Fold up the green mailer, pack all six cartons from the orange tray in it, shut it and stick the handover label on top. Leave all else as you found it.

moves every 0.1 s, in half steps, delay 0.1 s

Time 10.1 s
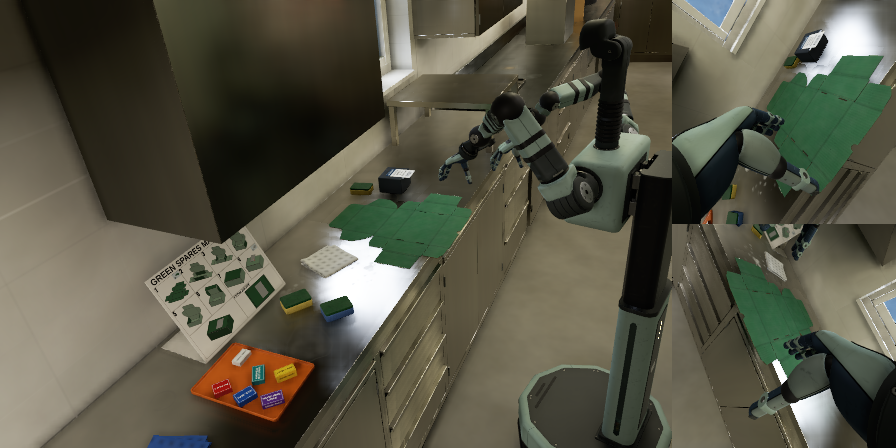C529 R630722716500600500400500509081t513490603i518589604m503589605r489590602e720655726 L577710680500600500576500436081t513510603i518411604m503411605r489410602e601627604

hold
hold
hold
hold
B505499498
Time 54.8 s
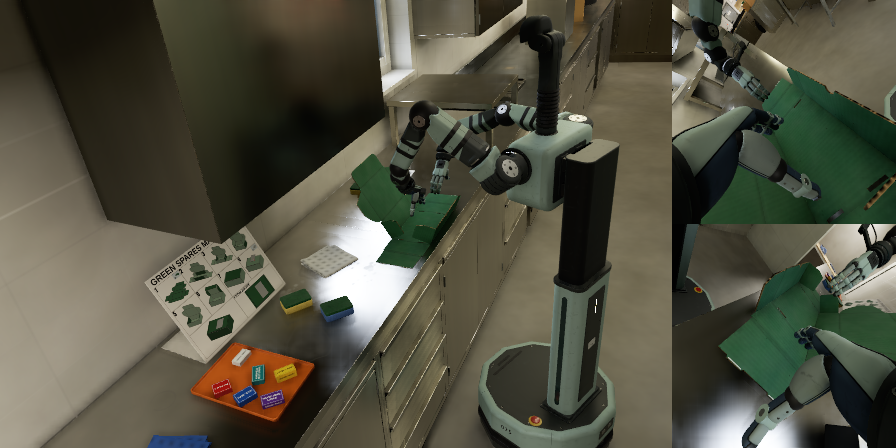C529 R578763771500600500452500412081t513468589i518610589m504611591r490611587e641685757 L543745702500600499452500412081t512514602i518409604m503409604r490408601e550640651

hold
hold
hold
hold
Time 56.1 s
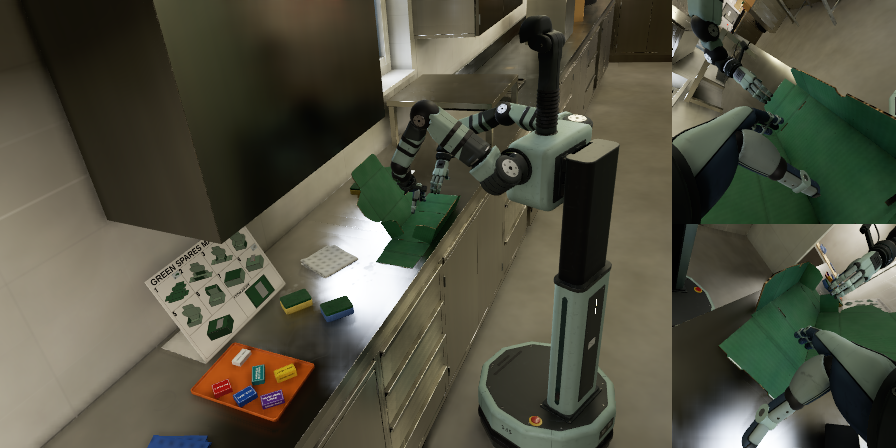C529 R578763771500600500452500412081t513468589i518610589m504611591r490611587e641685757 L544745704500600500452500412081t512512603i518409604m503409604r490408601e551640652

R525498510500506500500 L514498519500506500500 B501498514
R530498512500506500500 L514500519500506500500 B501498517
R532498512500508500500 L514500521500508500500 B501498519
R534498511500508500500 L515498523500508500500 B501497520
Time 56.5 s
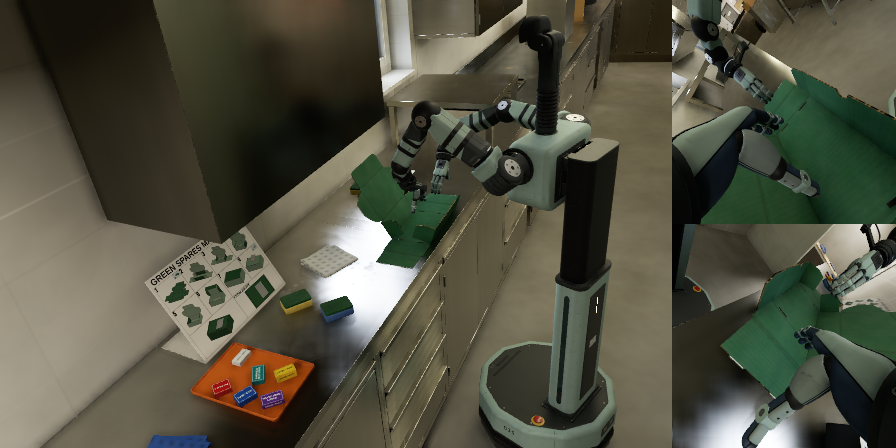C529 R578763771500600500451500413081t513468589i518610589m504611591r490611587e643683761 L544745705500600500452500412081t512512603i518409604m503409604r490408601e552641651

R537498513500508500500e530502517 L517498524500508500500 B502497521
R538498517500508500500 L520498528500508500500 B502497522
R538500517500510500500 L518500526500510500500 B502497522
R537498515500510500500 L515500525502510499500 B501497522
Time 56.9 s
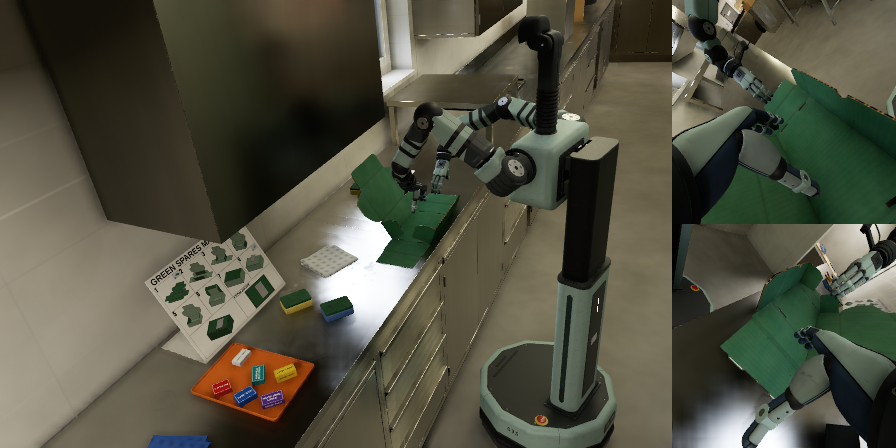C529 R578763771500600500451500413081t513468589i518610589m504611591r490611587e643682766 L544745705500600500452500412081t512512603i518409604m503409604r490408601e553642650

R537496513500508500500 L515498525502508499500 B501497521
R535498513500508500500 L517498522500508500500 B502497521
R532498512500508500500 L516498520500508500500 B502497520
R528500513500506500500 L514500521500506500500 B501497518
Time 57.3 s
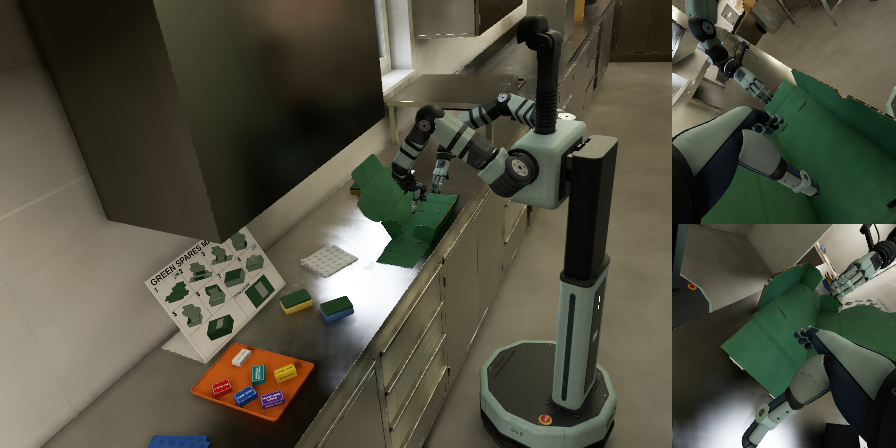C529 R578763771500600500451500413081t513468589i518610589m504611591r490611587e645680771 L544745705500600500451500413081t512512603i518409604m503409604r490408601e555643649

R525498510500506500500 L511500518500506500500 B501498515
R522498506500506500500 L510498514500506500500 B501499513
R518498505 L509498510 B501499510
R513498501500502500500 L505500505500502500500 B500499507
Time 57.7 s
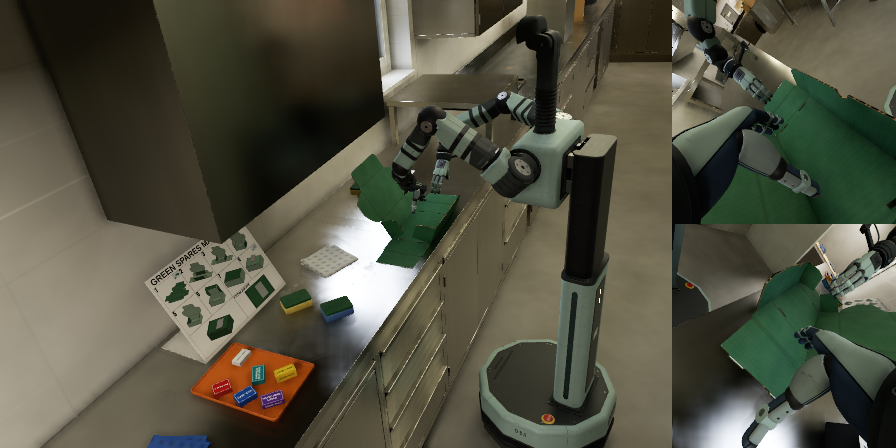C529 R578763771500600500451500413081t513468589i518610589m504611591r490611587e645679774 L544745705500600500451500413081t512512603i518409604m503409604r490408601e556644648

R508498500 L503500503 B500499504
R504498499
hold
hold
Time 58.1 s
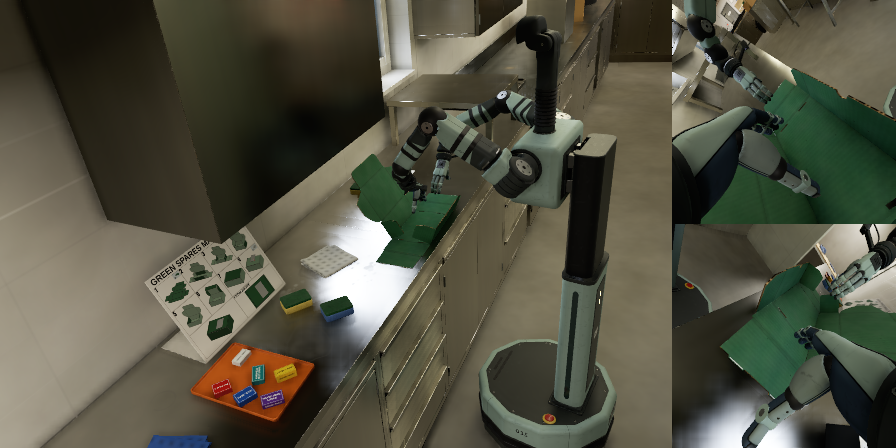C529 R578763771500600500451500413081t513468589i518610589m504611591r490611587e645679775 L544745705500600500452500412081t512512603i518409604m503409604r490408601e556645648

hold
R503498497
R507498494 L507498494 B502500500
R512498490 L512498490 B506500500
R515498487 L515500487 B509500500
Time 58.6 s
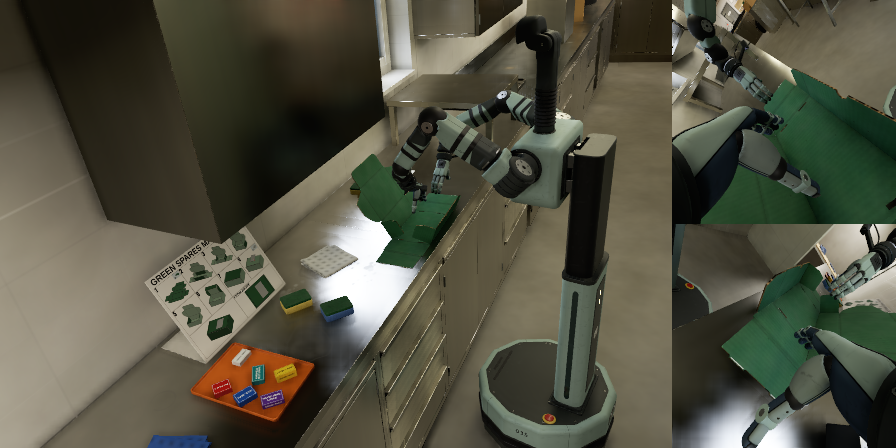C529 R579763771500600500452500413081t513468589i518610589m504611591r490611587e645679776 L544745705500600500452500412081t512512603i518409604m503409604r490408601e556644648

R517500487 L517502487 B511500500
R520500484 L520500484 B513500500
R522498483 L522498481 B513500500
R520498484 L522498483 B512500500
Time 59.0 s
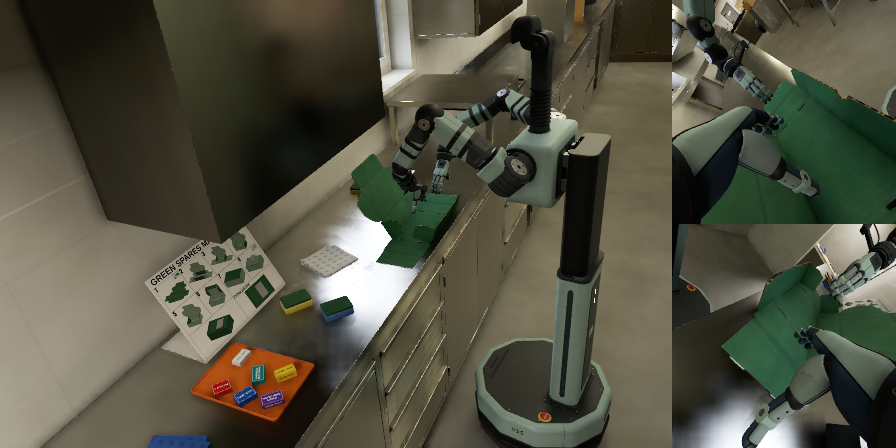C529 R579763771500600500452500413081t513468589i518610589m504611591r490611587e646678780 L544745705500600500452500412081t512512603i518409604m503409604r490408601e554642650

R519498484 L519498484 B510500501
R515496487 L513496488 B508500500
R509498493 L508498492 B504500500
hold
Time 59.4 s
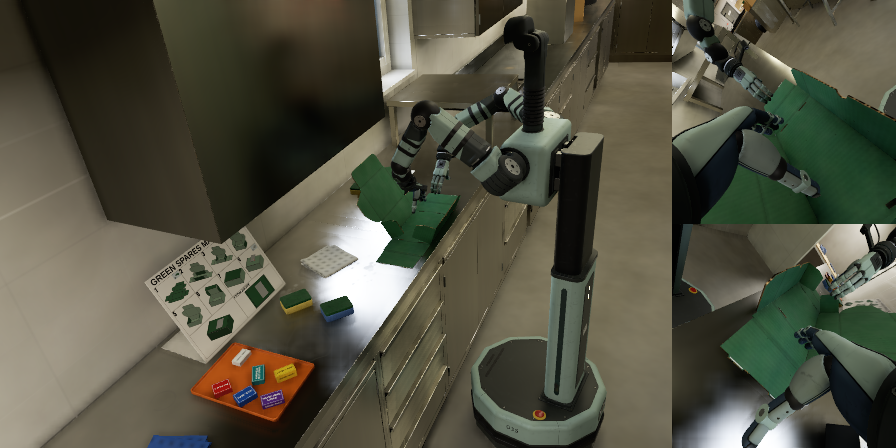C529 R578763771500600500452500413081t513468589i518610589m504611591r490611587e646677783 L544745705500600500452500412081t512512603i518409604m503409604r490408601e551640652

hold
hold
hold
hold
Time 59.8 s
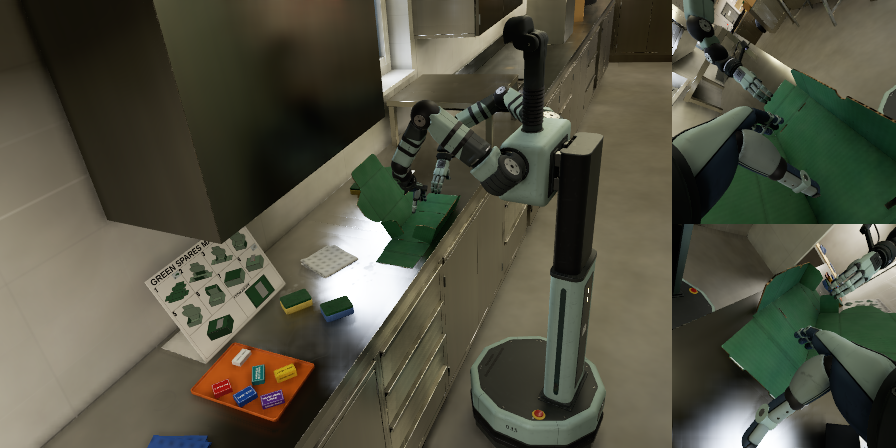C529 R579763771500600500452500413081t513468589i518610589m504611591r490611587e646677784 L544745705500600500452500412081t512512603i518409604m503409604r490408601e551640652

L500500500
R494500502501500502500 L500508500
R467502522504500505500 L504542501
R436506540505498511500 L509580504500498500500
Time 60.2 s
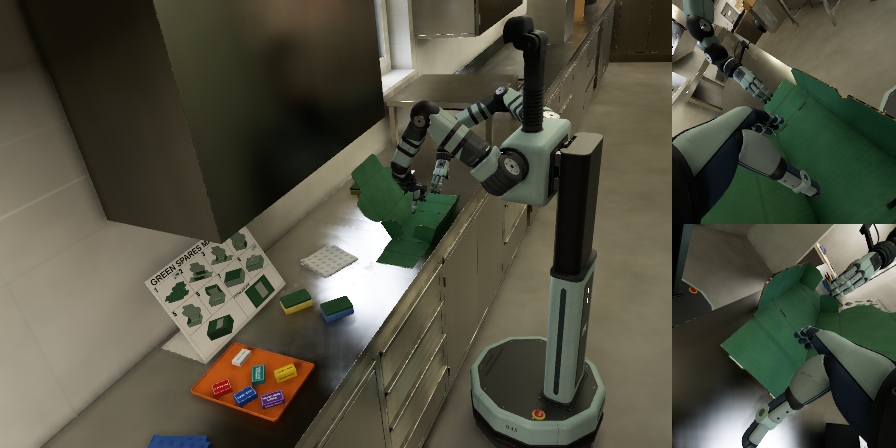C529 R578763772500600500452500413081t513468589i518610589m504611591r490611587e645677783 L544745705501600500452500412081t512512603i518409604m503409604r490408601e551641653

R420512549506498513500 L507598504
R417512552508498514500 L507598504502498501500
R420510549508498514500 L504574501
R426508539508500512500 L505550496
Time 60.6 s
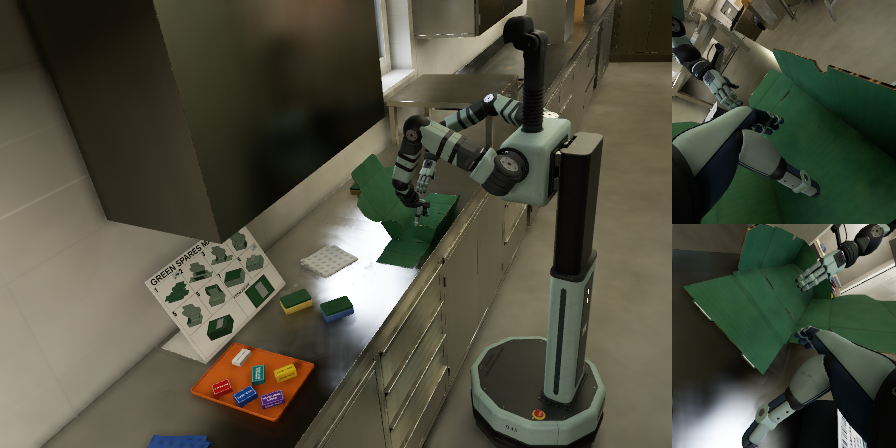C529 R561766783491599504453499412081t513468589i518610589m504611591r490611587e632682779 L545765706500600500453500412081t512512603i518409604m503409604r490408601e544655660

R440508487507500509500 L505524496
R460510438503500503500 Lm500500502
R505508445 L502520493
R549502474
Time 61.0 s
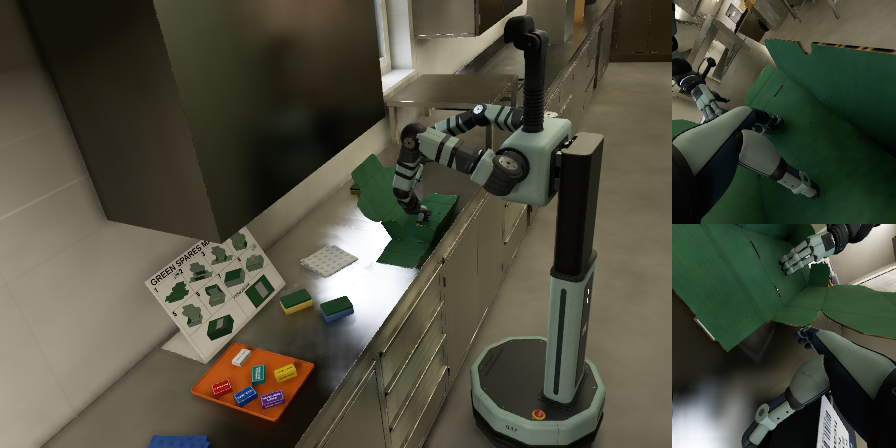C529 R548768779485599508454500411081t513468589i518610589m504611591r490611587e623687774 L546770707500600503453503412081t511513602i517409604m503409603r490408601e542660660

R566498476497500497500e559484533 Lm501500503
R558498463493500491500 Lt502498501
R542494449492498488500
R524490444494498485500i501500501
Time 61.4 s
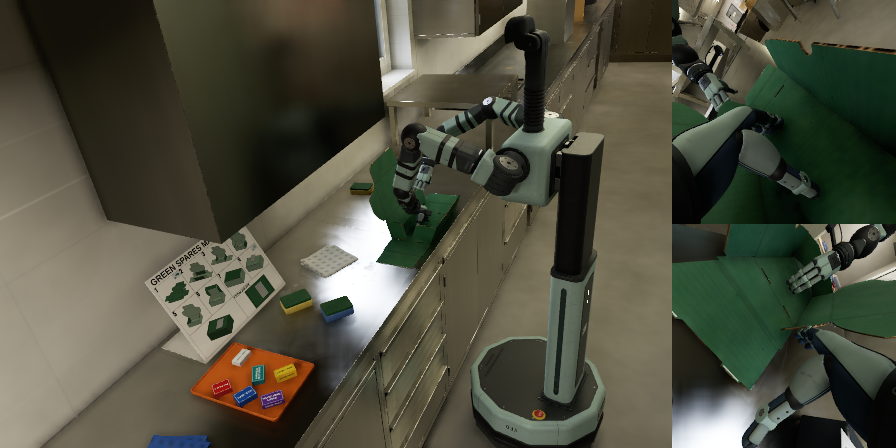C529 R560768774488599506453500412081t513468589i517610589m504611591r490611587e632684779 L546770707500600504453503412081t512514602i518409604m503410604r490408601e542660660

R508488440493500483500 Lt502497501
R497488437492500486500 Lm501499503
R498500440i501501499
R500514448i500500499 Lt502496501
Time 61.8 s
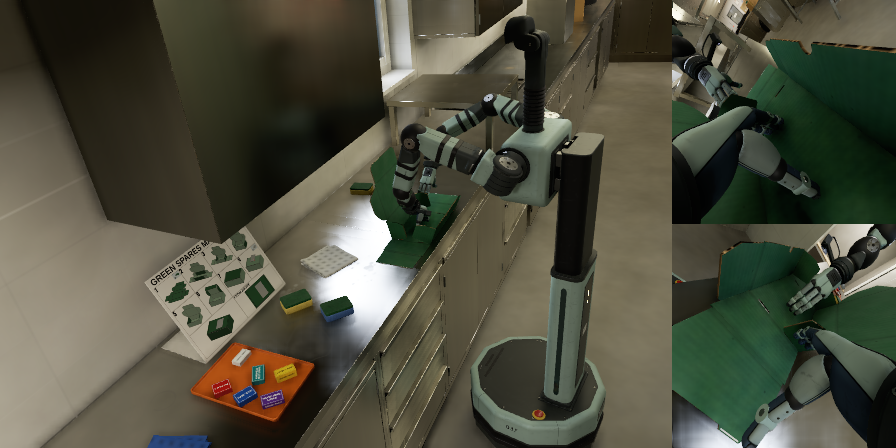C529 R562766760499600501453500412081t513468589i518610590m503610591r490611587e631681778 L546770707500600504453504412081t512513602i518409604m503409604r490408601e542660660

R488516458 Lm500499502
R472512466 Lm500499501
R464514475499500498500
R462514483r499502499 L503522495490500501500
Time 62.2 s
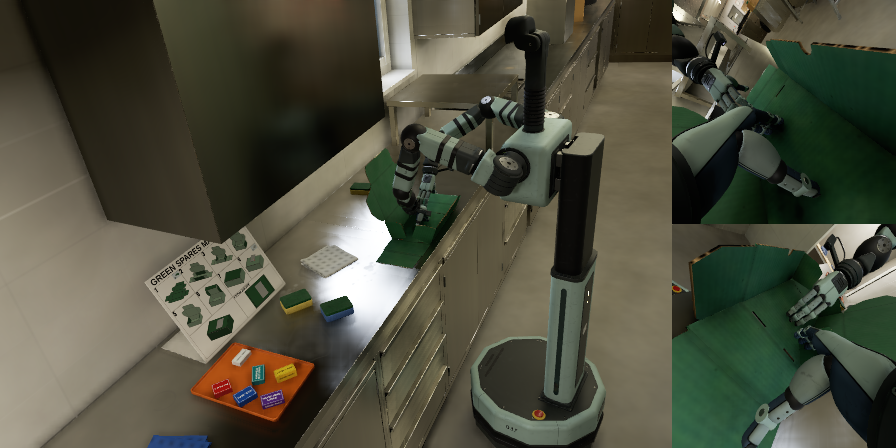C529 R560769750499600500453500412081t513468589i518610590m504611591r490610588e627683777 L546769707500600505453504412081t512513602i518409604m503409605r490408601e542661660

R476508494
R492504500
hold
R507498504
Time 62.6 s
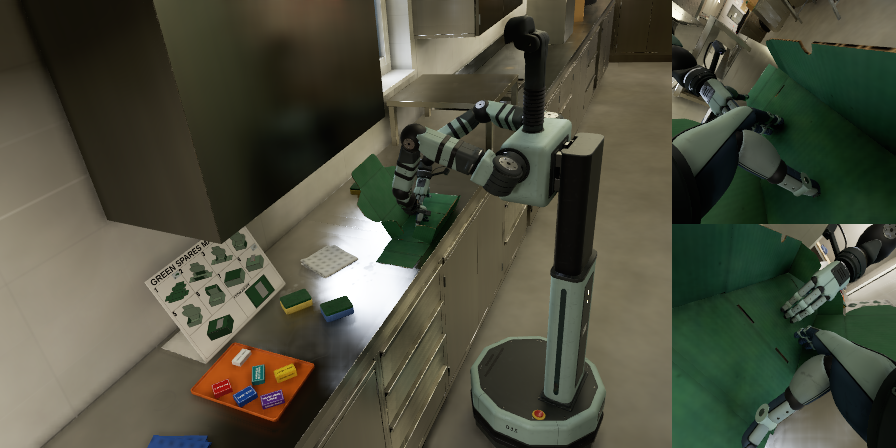C529 R554771748500600500453500412081t513468589i518610589m504611591r490611587e622685773 L545769707500600504453504412081t513512602i518409604m504408605r490408601e542660660

R528488513
R546480531 Lm499500501
R529484558
R500490575r500499500
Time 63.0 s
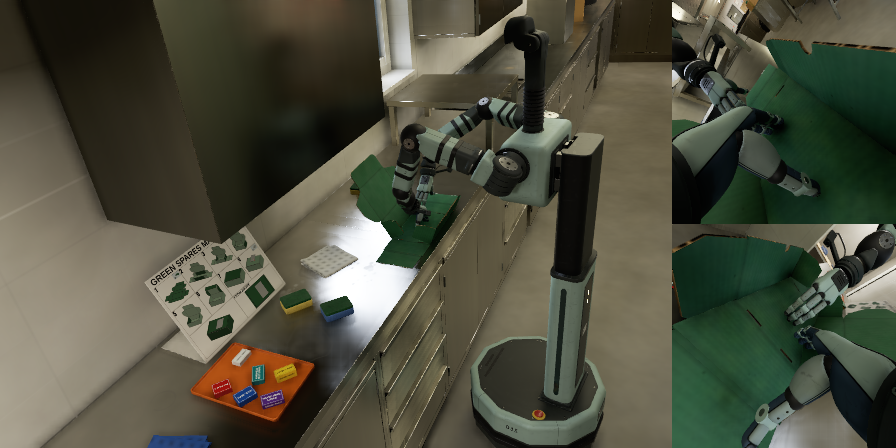C529 R560768751500600500453500412081t513468589i518610589m504611591r489612587e628683777 L545769707500600504453504412081t513512602i518409604m504408605r490408601e542660660

R492494552
R495498518 Lm500500501
hold
hold
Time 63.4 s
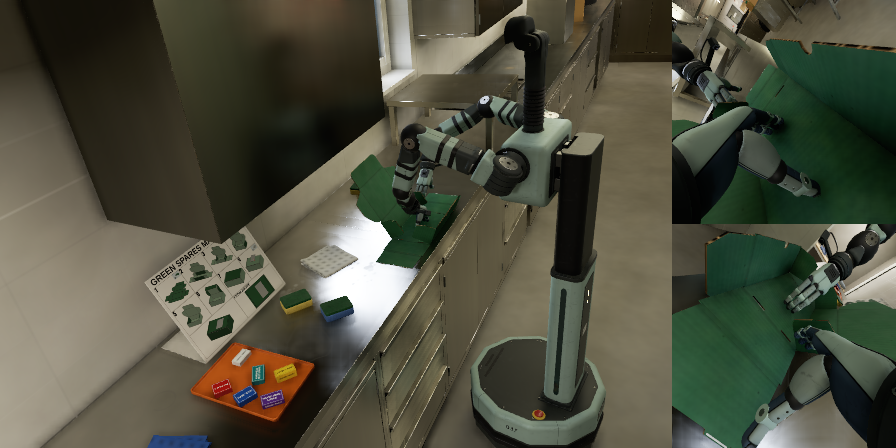C529 R559767762500600500453500412081t513468589i518610589m504611591r489611587e627682776 L545769707500600504453503412081t513512602i518409604m504408604r490408601e542660660

hold
hold
R498500501
R496502501
hold
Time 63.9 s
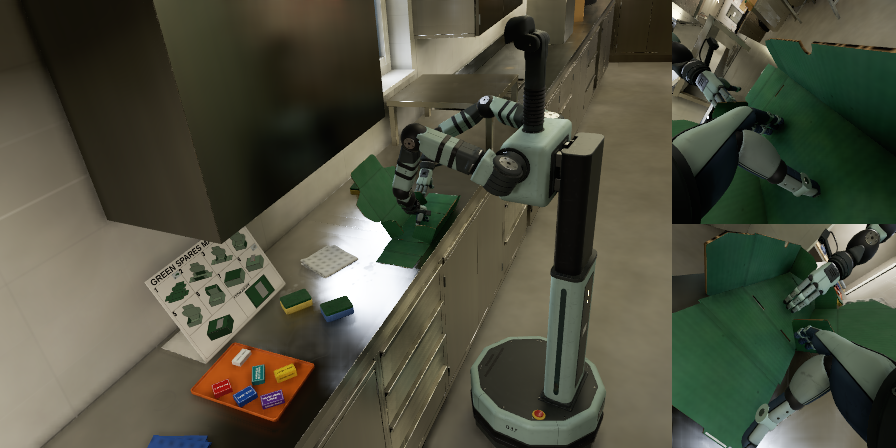C529 R559767762500600500453500412081t513468589i518610589m504611591r489611587e627682776 L546769707500600503453503412081t513512602i518409604m504408604r490408601e542660660

R500500500 Lt501496501m499501502
hold
hold
hold
R530498502t500503503i500497503m500496503r500497503e528502517 Lt502496501
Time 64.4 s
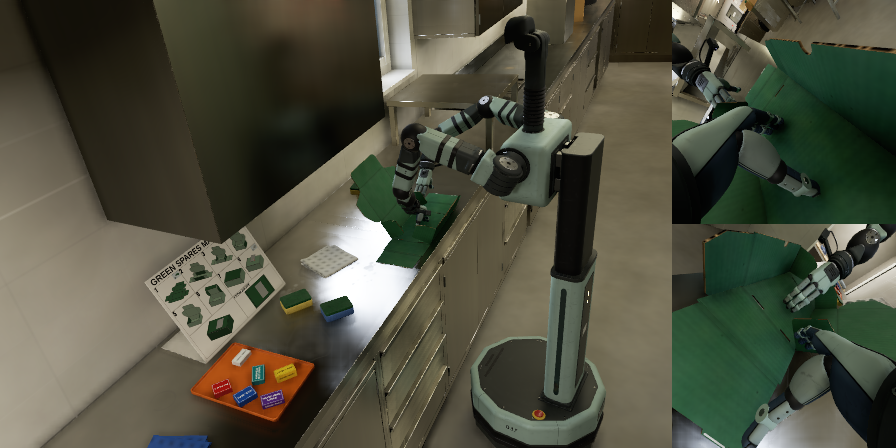C529 R559767762500600500453500412081t513468589i518610589m504611591r489611587e627682776 L546769707500600503453503412081t513512602i518409604m503408604r490408601e542660660

R557496505t500507506i500493506m500493506r500493506
R571496507t500510508i500490508m500490508r500490508 Lt502495502
R571494507t500510507i500489508m500489508r500489508
R568496506t500507505i500489508m500489508r500489508 Lt502494502m499502503
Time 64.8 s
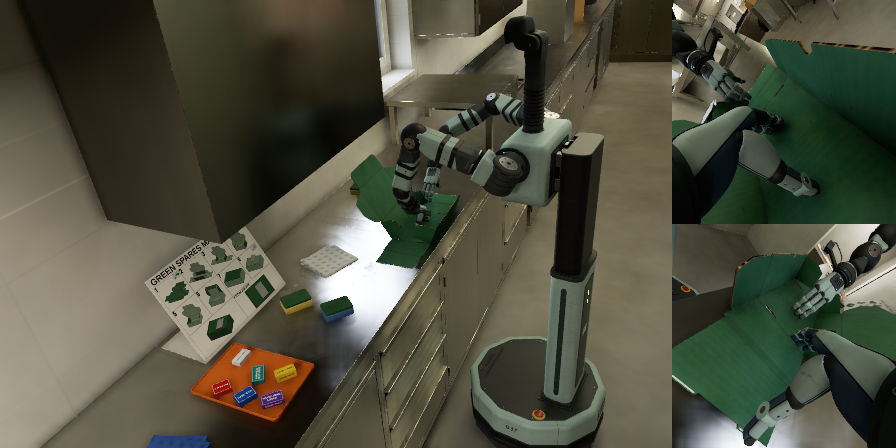C529 R569766762500600500453500412081t513474594i518604595m504605596r489605592e637681781 L546769707500600503453503412081t513512602i518409604m503408604r490408601e542660660

R566496507t500505503i500488507m500488507r500489507
R566496507t500504502i500488505m500488504r500488505
R565496503t500505503i500488504m500488502r500488503
R563498489t500506504i500495502m500495501r500490501
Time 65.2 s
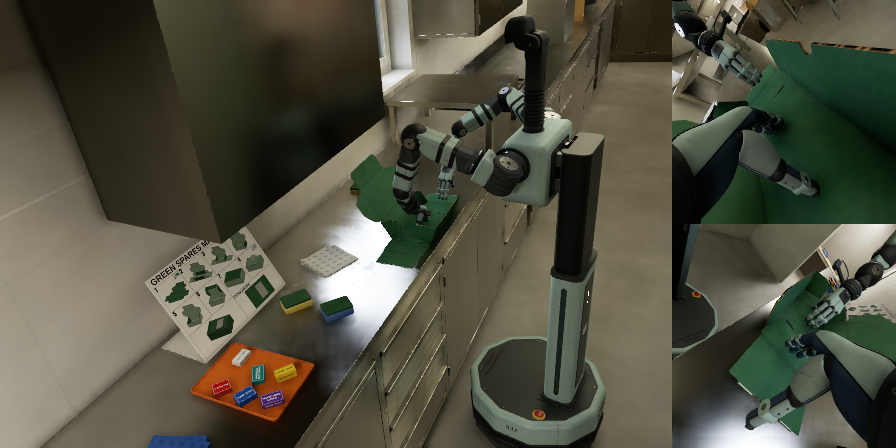C529 R584765763500600500453500412081t513482599i518590604m504591605r489591601e650678785 L546769707500600504453504412081t513512603i518409604m503408605r490408601e542660660

R560498471t500507504i500495501m500496501r500495500
R558500461t500508503m500497500r500498500
R558500461e557512503
R558500463e556512501 Lm500501501
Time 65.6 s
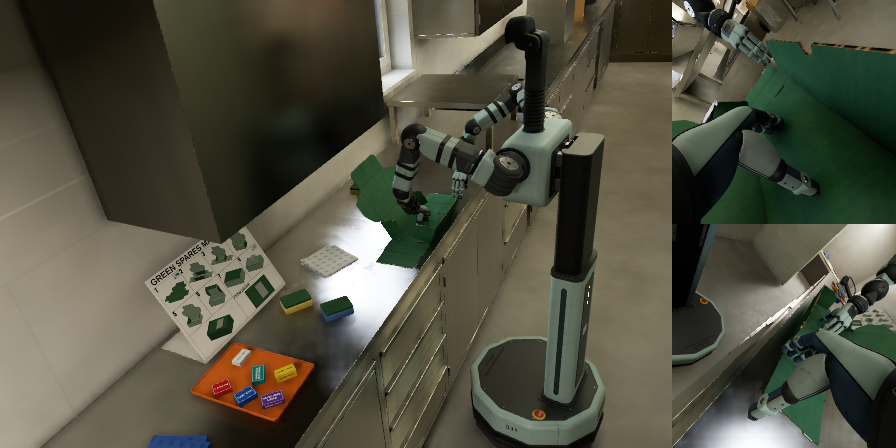C529 R598765758500600500453500412080t513490603i518582606m504583606r490582602e663677786 L546769707500600504453504412081t513512603i518409604m503409605r490408601e542661660

R551502459t500505501
R508502440i500499500m500499500
R462504432t500512502i500494501m500497500
R443502472t500501500i500500499m499500500
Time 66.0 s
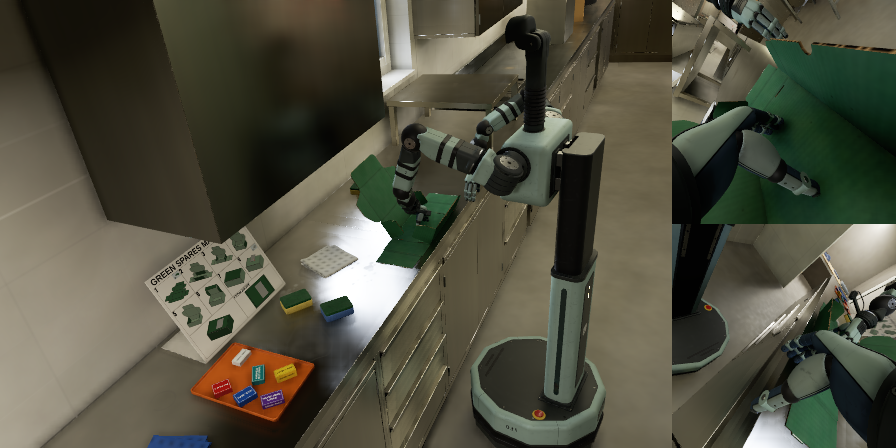C529 R606765748500600500453500412073t513496605i518581606m504582605r490582602e670679786 L546769707500600504453503412081t513512603i518409604m503409604r490408601e542661660

R442502522t500505500i500498500m500498500
R442500537t500497499i500503499m500501500
R437500526m500501500
R434500508
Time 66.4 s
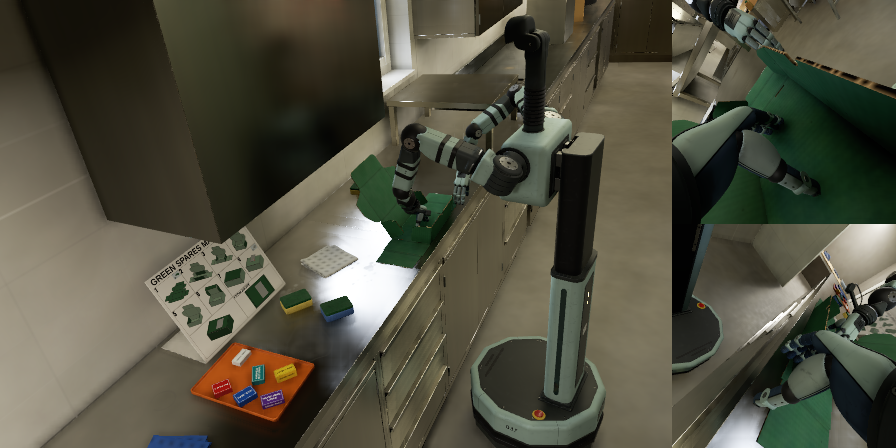C529 R594765748500600500454500411066t513501605i518579605m503580605r490582602e657678786 L546769707500600504453503412081t513512603i518409604m504409604r490408601e542660660

R433498492e443508489 Lm499501502
R439496475e447510488
R446496463
R454500463
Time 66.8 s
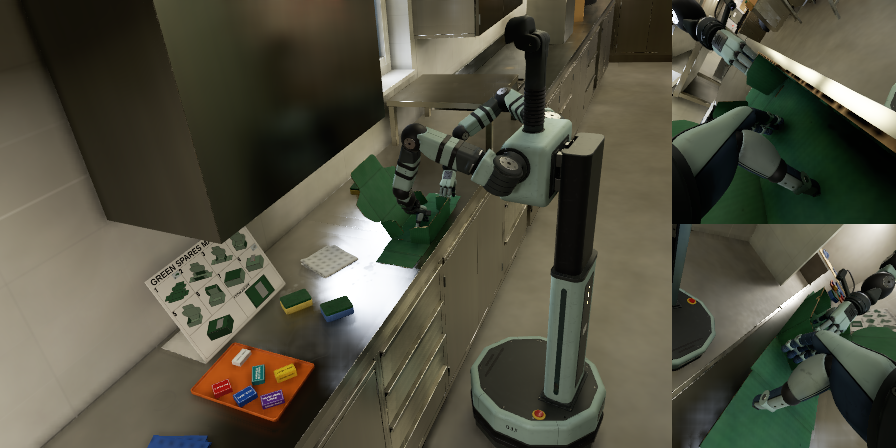C529 R580765746500600500454500411070t513498605i518581605m503581605r490582602e644679783 L546769707500600504453503412081t513512603i518409604m503409604r490408601e542660660

R464504466
R480506464m500501500
R493506458
R504508455
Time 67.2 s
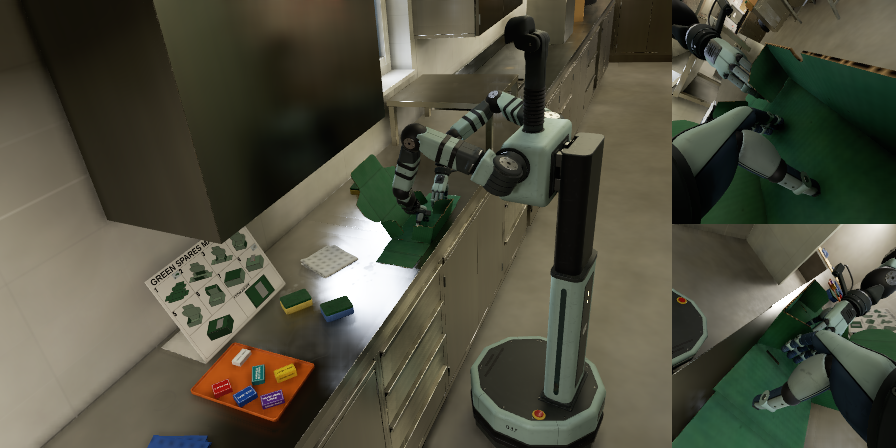C529 R572765738500600500453500412070t513498605i518580605m503581605r490582602e636679780 L546769707500600504453503412081t513512603i518409604m503409604r490408601e542660660

R509512458i500502500
R508508477
Ri500503500
Lt501495501
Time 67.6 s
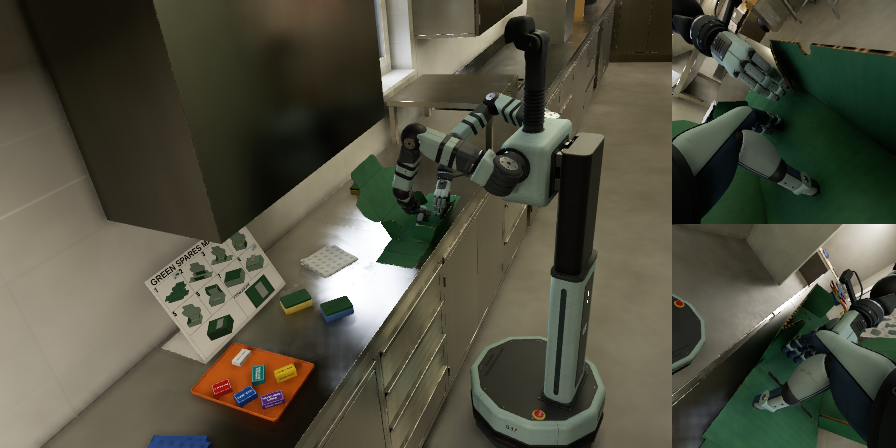C529 R573767730500600500453500412071t513498605i517581605m503581605r490582602e633681780 L546769707500600504453503412081t513512603i518409604m503409604r490408601e542660660

R500500506
R494494531
R495488555i501500500 L503516495
R526492557e540494516 L503488495
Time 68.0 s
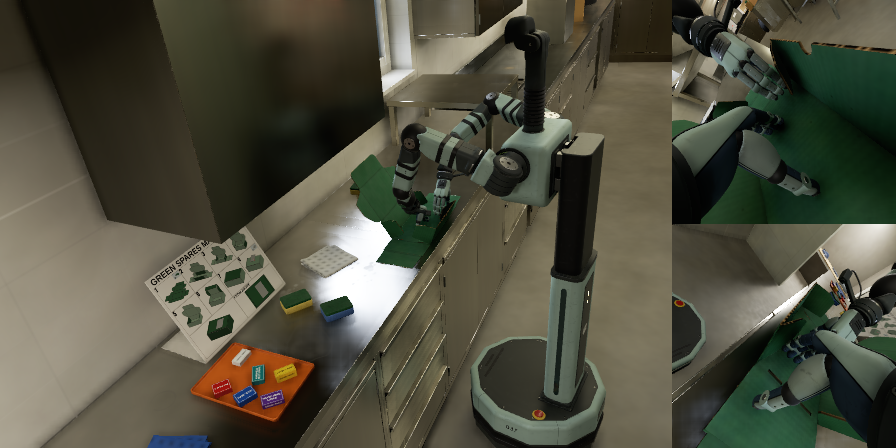C529 R572767733500600500453500412072t513498605i517583605m503581605r490582602e634680780 L546769707500600504453503412081t513511603i518409604m503408604r490408601e542660660

R557492547t500501500i501499500m500498500r500499500e560496521 L503454495
R550460530t500504500i500495500m500495500r500496500 L504424499t500501500m500501500
R527424513t500507500i500492500m500494500r500492500 L505414496t499504500m501500499
R509408502t500510500i500489500m500492500r500490500 L502414493t499504499
